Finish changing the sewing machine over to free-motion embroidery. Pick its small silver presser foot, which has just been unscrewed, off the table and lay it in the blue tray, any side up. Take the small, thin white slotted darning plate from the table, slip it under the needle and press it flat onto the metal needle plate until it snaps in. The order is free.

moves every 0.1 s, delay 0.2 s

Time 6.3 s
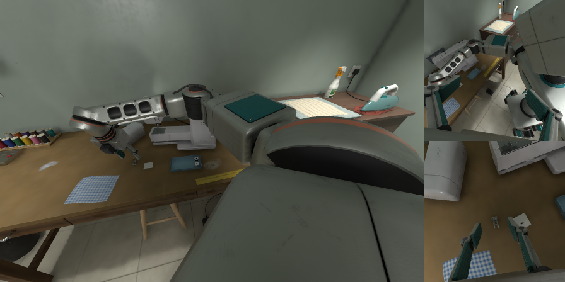C538 R403615370496592538600506497052e488546361 L445494248549562561562524425144e379523176

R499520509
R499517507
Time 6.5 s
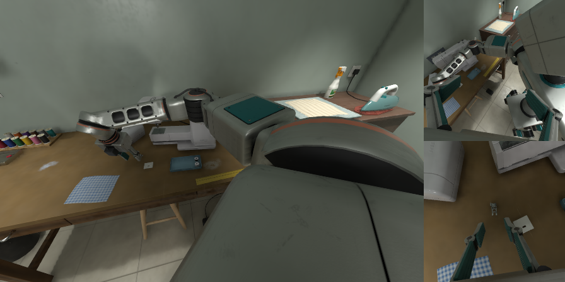C538 R403620372496592538600506498048e489549361 L445494248549562561562524425144e379523176

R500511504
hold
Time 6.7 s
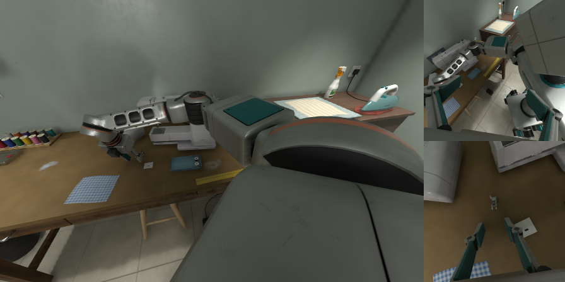C538 R403623373496592538600506498048e489551361 L445494248549562561562524425144e379523176

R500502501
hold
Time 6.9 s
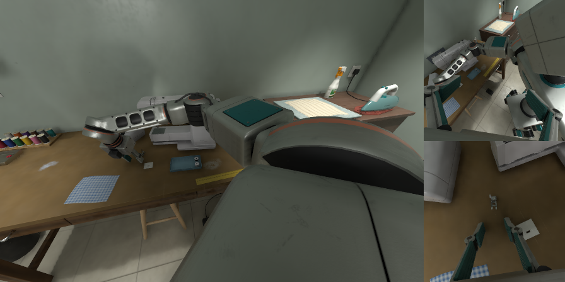C538 R403625374496592538600506498048e489553361 L445494248549562561562524425144e379523176

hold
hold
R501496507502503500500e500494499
